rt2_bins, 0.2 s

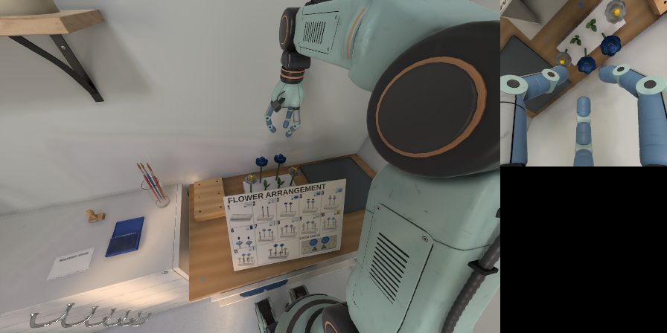R 468 -48 1200, 1 0 -100, 97 25 1, 40, tips 0 -28 147, 24 14 147, -24 14 147. Base. Camera 50 187 1509, 66 -20 -72, -28 -96 0

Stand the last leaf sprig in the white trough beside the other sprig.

1 128 128 128 128 128 128 184 128 128 128 128 128 128 128 128 128 128 128 128
